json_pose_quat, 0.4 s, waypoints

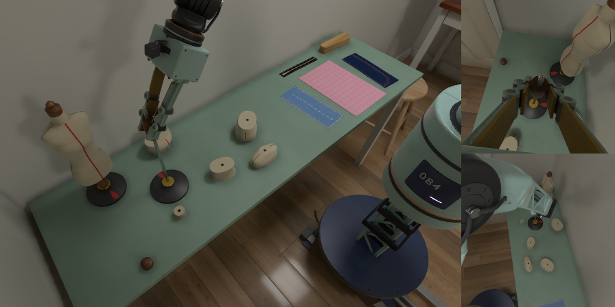R 672 -566 301, 55 1 -83, 0 -100 -1, 30. Camera 838 -38 858, -39 -47 -80, -77 64 0
{"arm": {"position": [0.672, -0.566, 0.301], "rotation": [0.003, -0.957, 0.000, -0.290], "gripper": 0.030}}

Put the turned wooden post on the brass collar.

{"arm": {"position": [0.672, -0.566, 0.137], "rotation": [0.001, -0.957, 0.001, -0.290], "gripper": 0.017}}
